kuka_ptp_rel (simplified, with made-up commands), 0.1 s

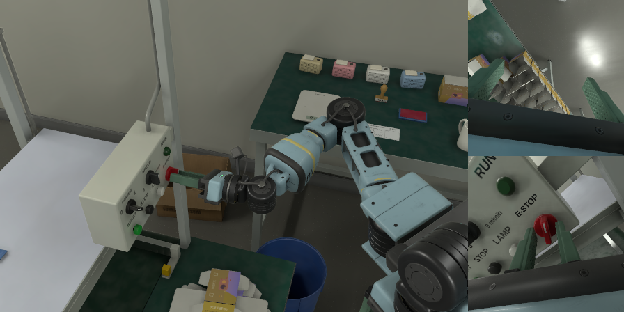R joints 93 116 -86 136 -7 -66 -48, 365 -633 1187, 71 -70 1, -61 -62 -49, 28. L joints 159 10 -87 87 -40 102 -96, 299 -9 1352, 0 0 -100, 0 100 0, 110. Torso joints 473. Camera 619 135 1949, -35 -67 -66, -88 47 0

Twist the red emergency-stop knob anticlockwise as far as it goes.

R: PTP_REL {A1 -0.03, A2 -0.15, A3 0.06, A4 -0.27, A5 0.02, A6 0.12, A7 0.00}
